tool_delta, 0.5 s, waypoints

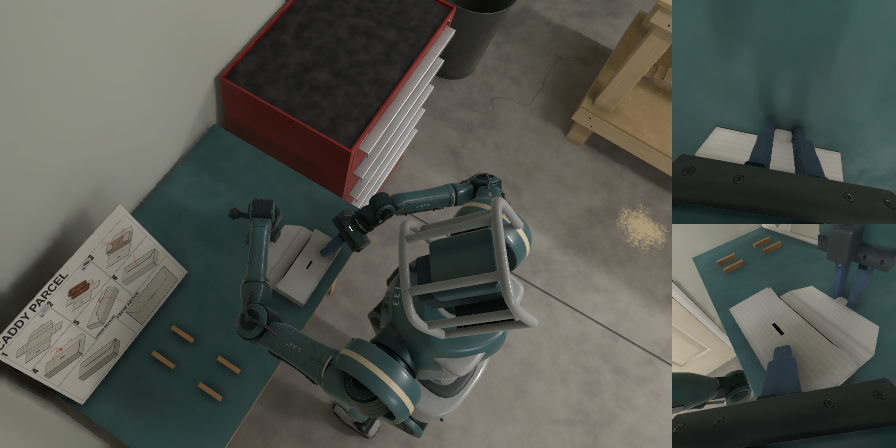R 85 1438 564, -70 56 -44, -53 0 85, 0. L -88 1479 607, -1 100 0, 50 0 86, 23. Base. Camera 1491, 7 91 41, 100 -8 0

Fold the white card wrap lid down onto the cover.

R498500502500499500500 L489499467501533501489 B500500500
